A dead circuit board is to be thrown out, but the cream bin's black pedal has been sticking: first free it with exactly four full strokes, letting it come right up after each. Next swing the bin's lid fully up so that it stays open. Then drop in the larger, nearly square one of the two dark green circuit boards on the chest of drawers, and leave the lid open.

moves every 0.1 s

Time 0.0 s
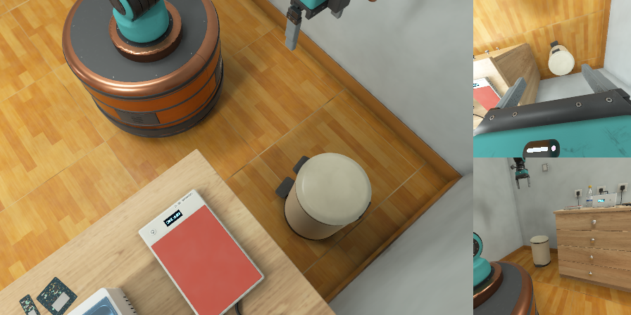C568 R536634368500600500578500563110

R499499501500500500496
R499505500499500501500
R498514500497500502488
R497530500494501505500
R496546501491502507491
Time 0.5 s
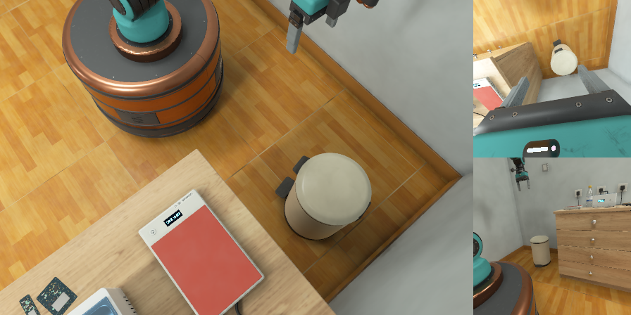C568 R536640368496600496578505562088

R495559501487502510500
R495564500484502512491
R494564499482501512500
R495561499481500512491
R495559499480499511500
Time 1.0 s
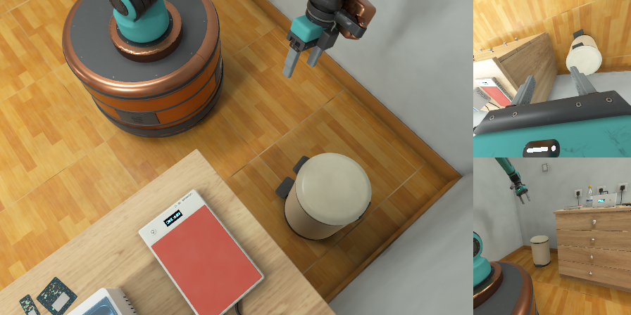C568 R534668368479594472576533556070

R495557499480497511492
R496556499480496509500
R496556499480494509491
R497556499479492507500
R498557499480491506491
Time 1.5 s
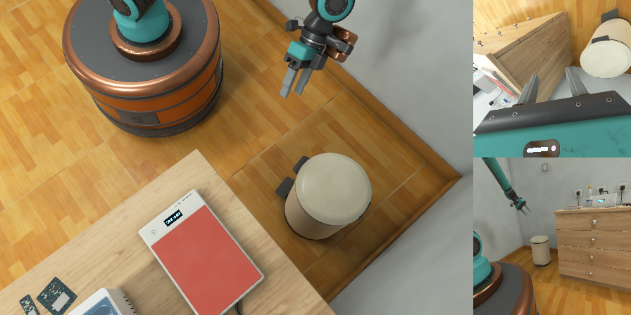C568 R533693367470577444566559547044

R499558500480489504500
R499560499481487503490
R500561500483485501500
R501563500485483499491
R502564501488482496500
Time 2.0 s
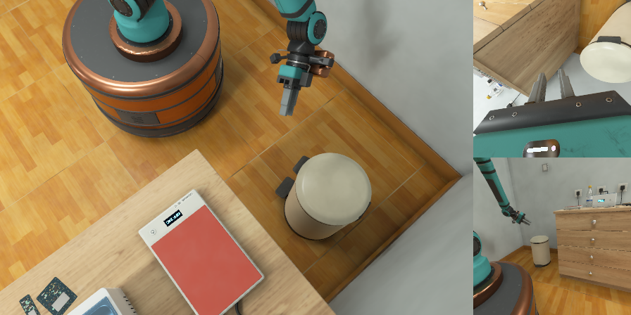C568 R533720366482559421555573542025

R503565501491482494490
R504566501495482491500
R505567501499482490493
R505567502503482488500
R506565501506483486495
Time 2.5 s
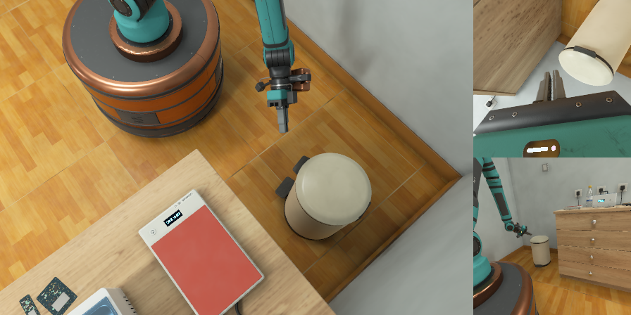C568 R535749367511555417552568552000

R506564500507486486500
R506564500508489488500
R506565499507492493500
R506565498505496497500
R506566496503498500500
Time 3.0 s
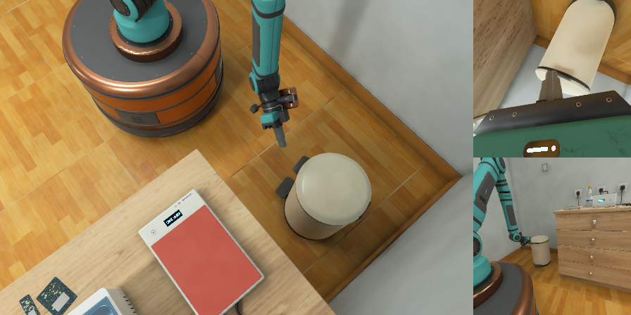C568 R538777367529560426552555565000

R506567496502499502500
R506567495
R506566495
R508566493
R508565493
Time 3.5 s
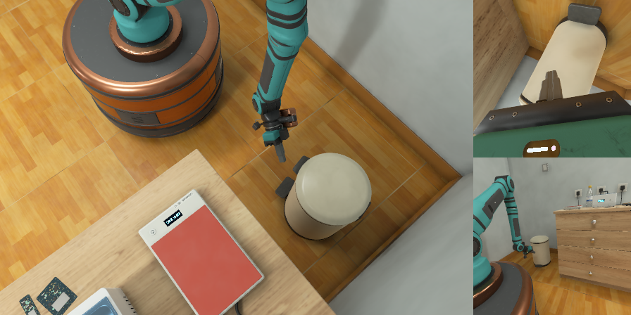C568 R541807364528562427551556566000

R509565492499500499500
R509565492499500498500
R510563492499500497500
R509558493499500497500
R508547494
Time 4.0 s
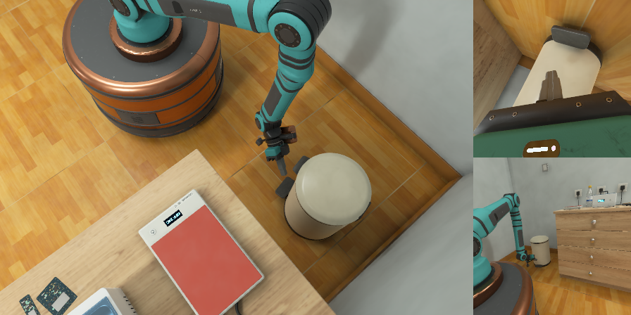C568 R546835361529560426552555565000

R505533496499500498500
R503518498
R501507499
hold
hold
hold
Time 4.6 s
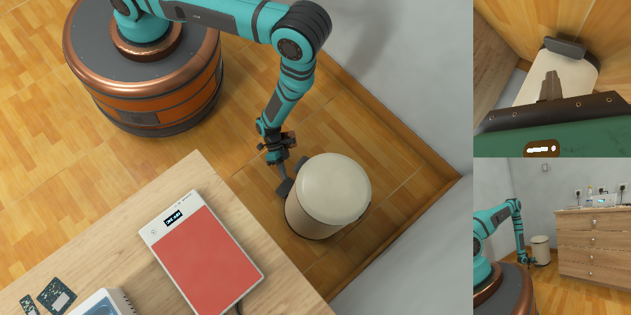C568 R547842360530559425553555565000

hold
hold
R500497500
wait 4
R500502499
R502507498
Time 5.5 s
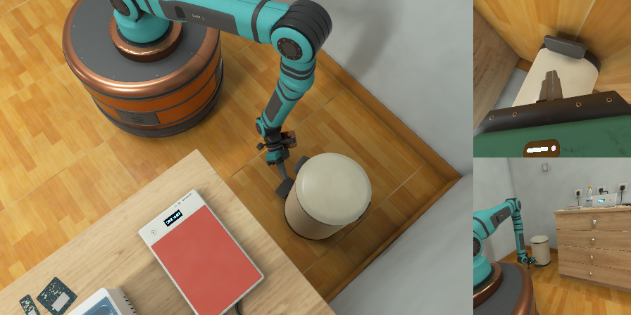C568 R547841360530559425553555565000

R504515495
R507522494
R508526492
R508526493501500499500
R507520494
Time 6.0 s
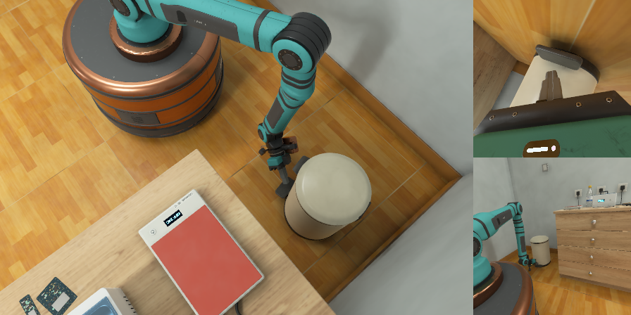C568 R550851357530559425553555565000

R505515496
R503510497
R501508499
R500506500
R500507500
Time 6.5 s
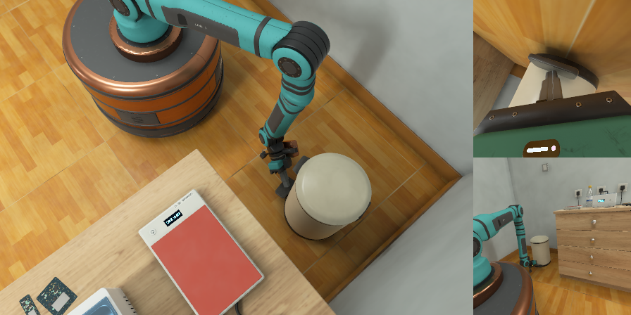C568 R551856356531559425554554565000

R500510500
R500512500
R500514500
R500515500
R500514500
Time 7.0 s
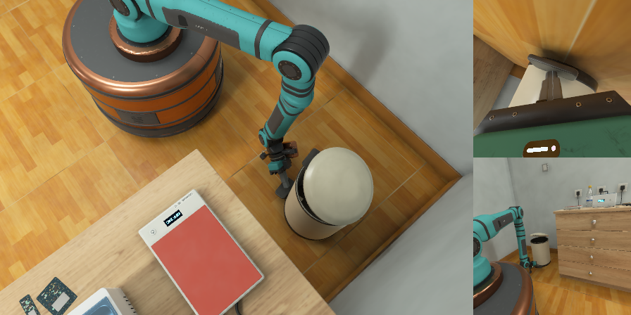C568 R551859356531558425554555564000

R500512500
R500511500
R500509500
R500509500
R499508500
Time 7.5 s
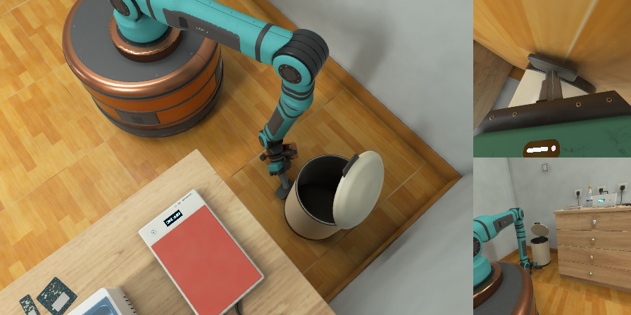C568 R551862356531559425554554565000

R499508500
R499507500
hold
hold
R500500500
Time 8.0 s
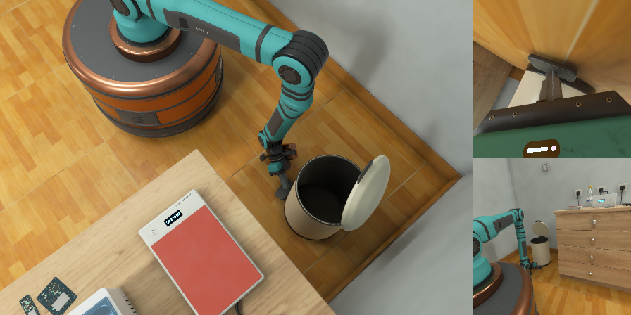C568 R551863356531558425554555564000

R500495500
R500491500
R500488499
R500487499
R500487499
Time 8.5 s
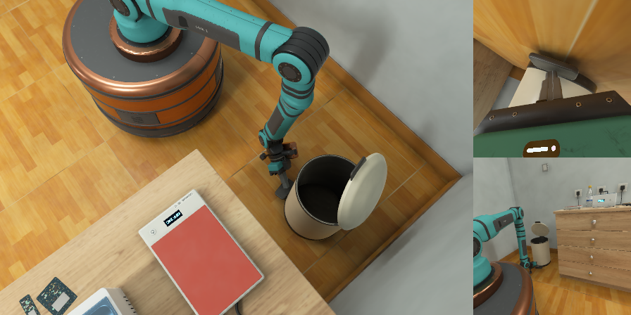C568 R551860356531559426553554565000

R500489500
R500490500
R500492500
R500492500
R500493500
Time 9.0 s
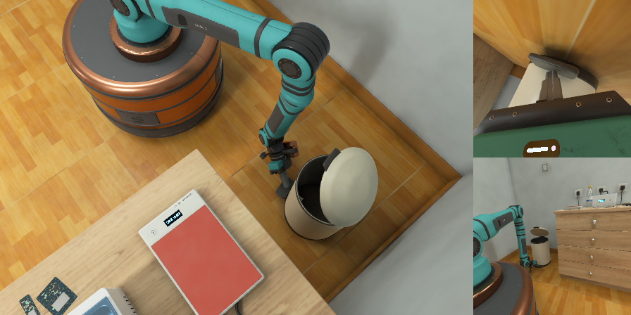C568 R551856356531559426553554565000

R500494500
hold
R500497500
hold
hold
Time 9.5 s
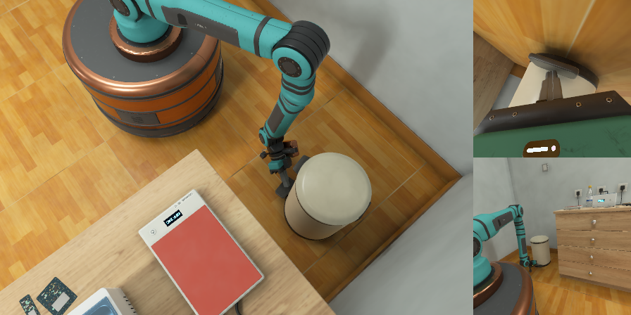C568 R551855356531559426553554565000

R500500500
R500503500
R500506500
R500508500
R500511500
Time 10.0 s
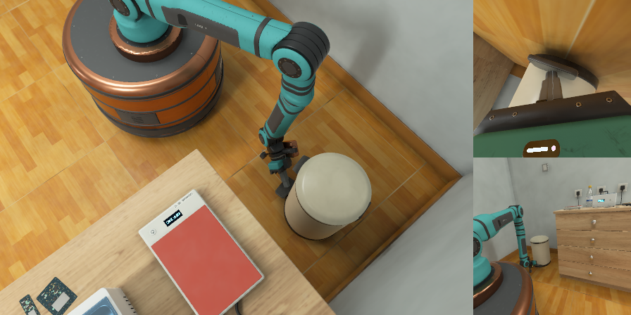C568 R551856356531559425554554565000

R500513500
R499516500
R499516500
R499515500
R499514500
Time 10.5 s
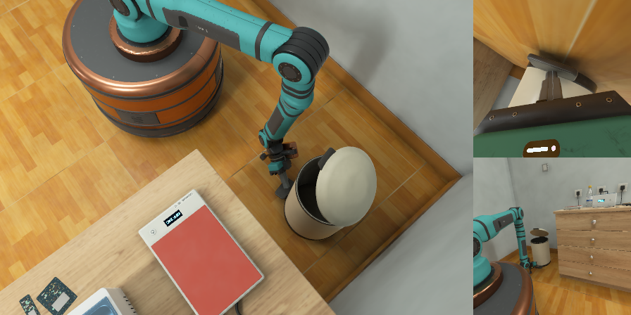C568 R551861356531558425554555564000

R499512500
R499511500
R499509500
R499508500
R499506500
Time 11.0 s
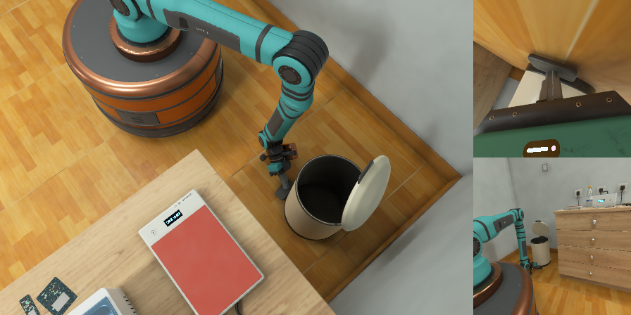C568 R551863356531558425554554564000

hold
hold
R499500500
R499495500
R500491499
R500488499
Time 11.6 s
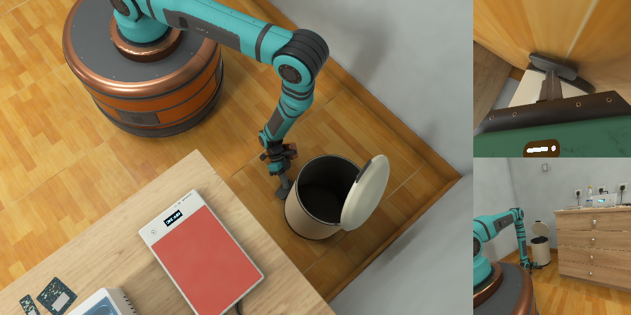C568 R551862356531559425553554565000

R500487499
R500488500
R500489500
R500490500
R500491500
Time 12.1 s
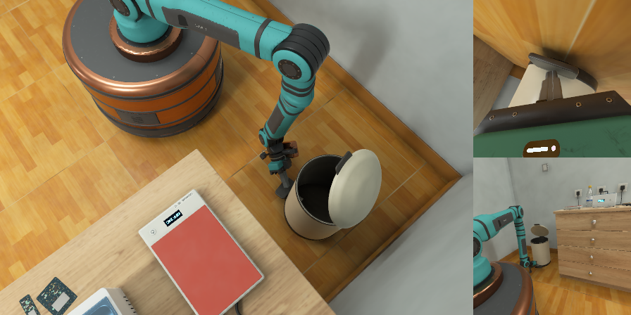C568 R551857356531559426553554565000

R500493500
R500494500
R500495500
R500495500
hold
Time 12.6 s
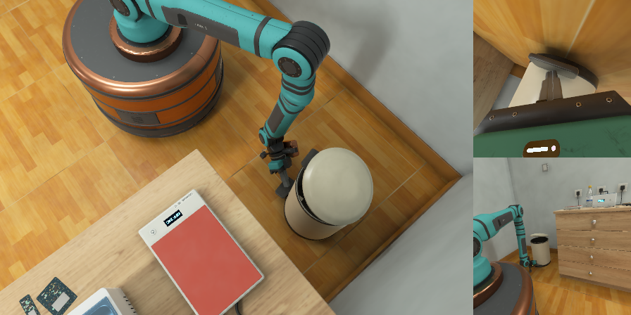C568 R551856356531559426553554565000

hold
hold
R500501500
R500503500
R500505500
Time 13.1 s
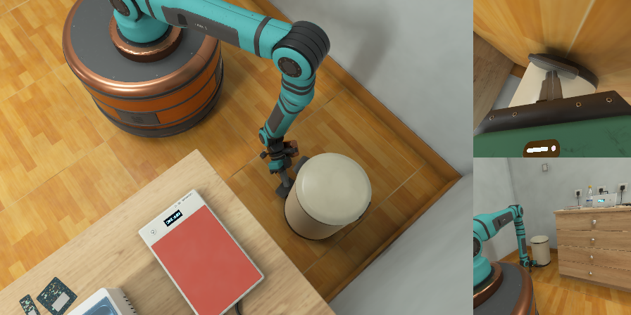C568 R551856356531559425553554565000

R500508500
R500511500
R500513500
R499516500
R499516500
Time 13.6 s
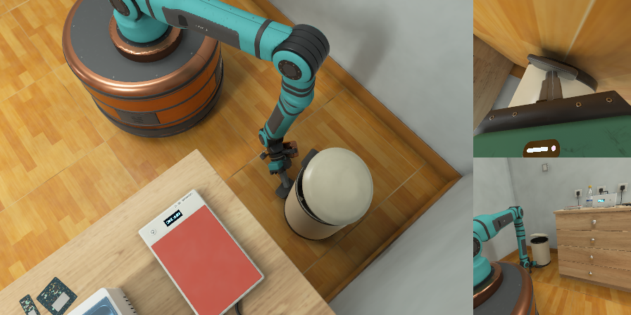C568 R551859356531558425554555564000

R499516500
R499514500
R499512500
R499510500
R499509500
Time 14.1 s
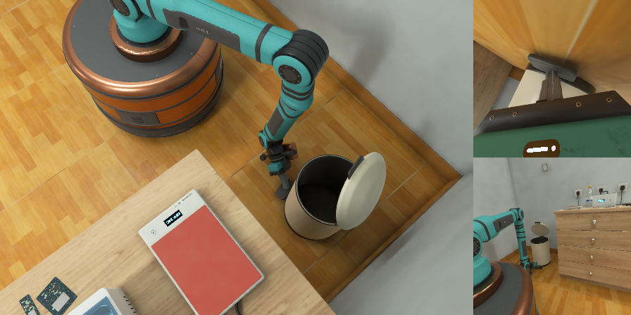C568 R551863356531559425554554565000

R499508500
R499506500
hold
hold
R499500499
R499495499
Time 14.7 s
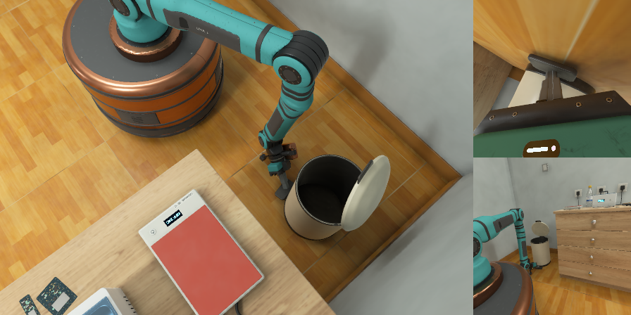C568 R551863356531559425554554565000

R500491499
R500488499
R500487500
R500488500
R500489500
